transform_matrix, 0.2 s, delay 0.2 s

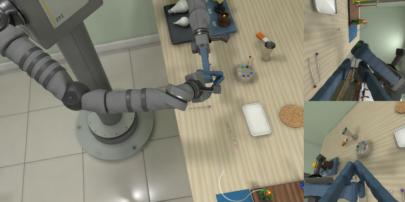R 658 192 149, 6 87 -49, 67 -40 -63, 0. L 625 168 137, 69 -69 -23, 5 -28 96, 16. Camera 1006 -392 1129, -41 31 -86, 74 66 -12
right matrix: 0.742 0.669 0.056 0.658 0.291 -0.396 0.871 0.192 0.605 -0.630 -0.488 0.149; gripper: 0.000
left matrix: 0.723 0.051 0.689 0.625 0.673 -0.276 -0.686 0.168 0.155 0.960 -0.234 0.137; gripper: 0.016

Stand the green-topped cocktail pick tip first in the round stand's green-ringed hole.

right matrix: 0.741 0.669 0.057 0.658 0.291 -0.397 0.871 0.192 0.605 -0.629 -0.489 0.149; gripper: 0.015
left matrix: 0.723 0.051 0.689 0.625 0.673 -0.276 -0.686 0.168 0.156 0.960 -0.234 0.137; gripper: 0.000
